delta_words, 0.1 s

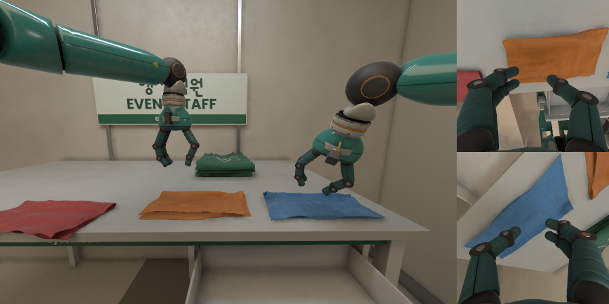R 221 138 371, -11 91 41, -81 -32 49, 39, tips 0 -29 145, 12 28 146, -12 28 146. L -146 89 428, 0 100 1, 99 0 -14, 45, tips 0 32 145, 12 -30 146, -12 -30 147. Base. Head 0 9. Camera 1021, 0 15 99, 100 0 0

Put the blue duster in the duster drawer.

R right 7 down 1 away 12 tipnear 5 ccw 8 tipright 4 open 1t500500500i500501500m500500500 L right 10 down 9 near 1 ccw 2 close 5t500498500i500501500m500502500 E499500
